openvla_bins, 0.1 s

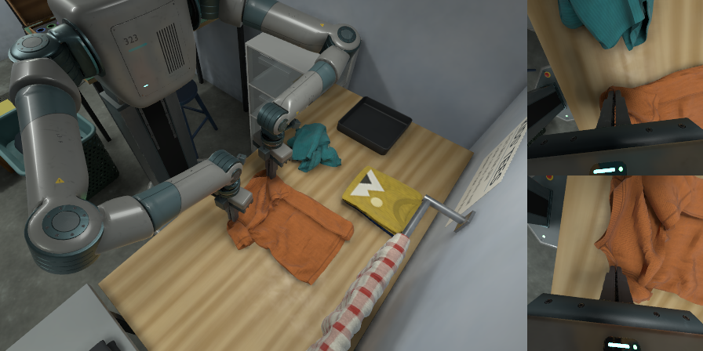R -95 129 902, 0 57 82, 85 43 -30, 3. L 26 -5 989, 0 58 82, 68 60 -42, 4. Base. Camera 1608, 0 -57 -82

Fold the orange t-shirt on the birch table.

128 124 123 128 128 128 10 129 124 122 128 124 124 8 128 128 128
